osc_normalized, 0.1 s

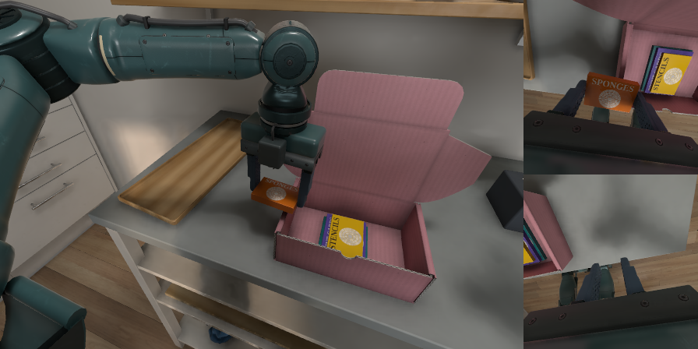R 380 -236 962, -1 -1 -100, 3 -100 1, 32. L 406 120 940, -1 2 -100, -8 -100 -2, 74. Base. Head 22 38. Camera 110 32 1214, 73 29 -62, 37 -93 0

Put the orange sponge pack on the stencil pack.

[0.000, 0.000, 0.000, 0.000, 0.000, 0.000, 0.41, 0.024, -0.154, 0.002, 0.000, -0.001, 0.049, -0.30, 0.000, 0.000, 0.000, 0.000, 0.000]
